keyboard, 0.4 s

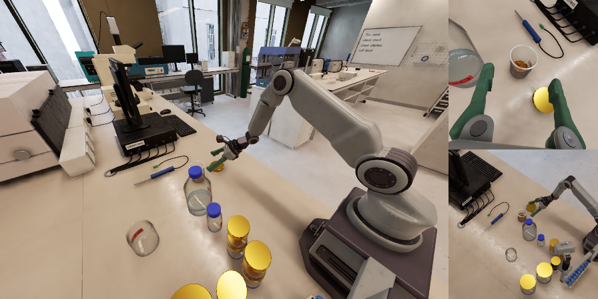R -57 439 541, -78 62 7, 9 0 100, 100. Camera 1484, 0 57 82, 100 0 0

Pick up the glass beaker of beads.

> a28 f28 w2
